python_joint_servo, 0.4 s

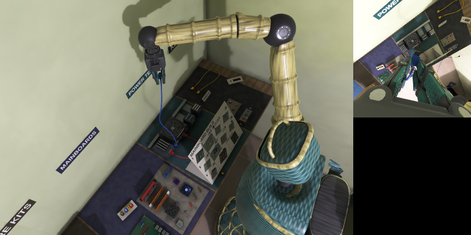R joints 159 24 36 87 -31 -89 86, 691 -187 656, -1 0 -100, -82 -57 0, 16. Torso joints 731. Base. Camera 171 387 1513, 34 -41 -85, -87 -48 -11
arm.servo_j([2.778, 0.426, 0.623, 1.527, -0.544, -1.548, 1.501])
arm.gripper.move(0.016)
torso.move(0.731)
base.move(0.000, 0.000, 0.000)

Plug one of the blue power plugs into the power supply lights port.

arm.servo_j([2.772, 0.609, 0.680, 1.558, -0.696, -1.642, 0.996])
arm.gripper.move(0.000)
